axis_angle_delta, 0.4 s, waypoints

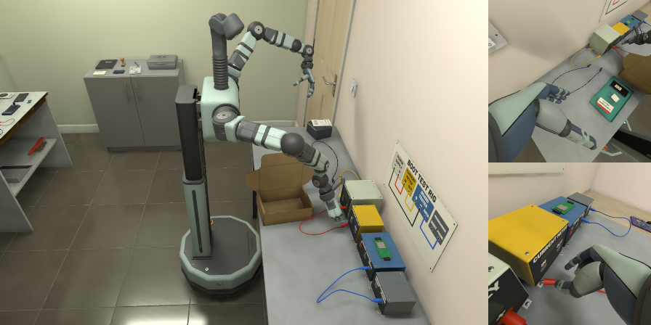R 565 -389 65, 51 13 -85, 0 -99 -16, 14, tips 12 21 104, 13 58 105, 5 36 62, -8 34 55. L 473 250 372, -61 -42 -67, -79 23 57, 81, tips 13 10 103, 18 -89 104, 3 -89 105, -11 -90 102. Base. Camera 109 -1403 1150, 3 80 -60, 100 -4 -1

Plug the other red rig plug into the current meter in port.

right position: -1.1 -0.5 -1.9; rotation: -0.29 -0.07 0.95 27.0; gripper: 1.3; thumb: 0.0 0.0 0.0; index: 0.0 -0.1 0.0; middle: 0.0 0.0 0.0; ring: 0.0 0.0 0.0
left position: 0.0 0.0 0.0
base: 0.0 0.0 0.0
